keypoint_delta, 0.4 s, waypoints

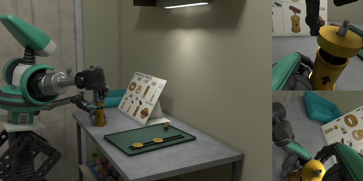R -218 431 1674, 0 100 0, 24 0 97, 53, tips 16 13 125, 24 81 126, 6 81 125, -10 43 56, -22 42 51. L -218 560 1680, 28 68 -67, -92 0 -39, 39, tips 13 -9 124, 15 -82 125, 6 -45 63, -10 -43 56, -22 -42 51. Base. Camera 1424, 0 21 98, 100 0 0

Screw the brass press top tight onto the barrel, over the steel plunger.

R500526500504499514497499485t502530494i499484498m500486497r500500500l501500500 L500501500514500505486499494t501476497i502524496m500500500r500500500l500500500 B500500500
